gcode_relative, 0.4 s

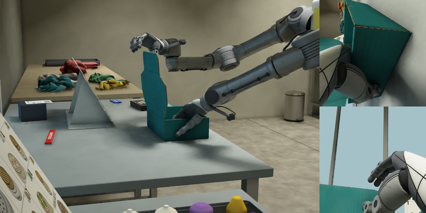R 820 -209 1091, 49 74 -46, 69 -2 72, 41, tips 14 22 134, 25 79 135, 7 80 136, -11 80 131. L 746 7 811, 69 0 -72, 1 100 1, 4, tips 17 -41 133, 24 -61 135, 6 -61 135, -11 -62 131. Base. Camera 1225 1448 1182, -27 -95 -18, -96 27 0

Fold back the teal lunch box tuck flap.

T1 G91 G1 X28.6 Y-0.9 Z-33.1 A-0.4 B-1.2 C0.0 S47.7
T1 M100 (thumb) -1.3 -4.5 -0.7
T1 M100 (index) 0.0 3.2 0.0
T1 M100 (middle) 0.0 3.4 0.0
T1 M100 (ring) 0.0 3.1 0.0
T2 G91 G1 X0.0 Y0.0 Z0.0 A0.0 B0.0 C0.0 S0.0
T2 M100 (thumb) -1.0 0.1 0.1
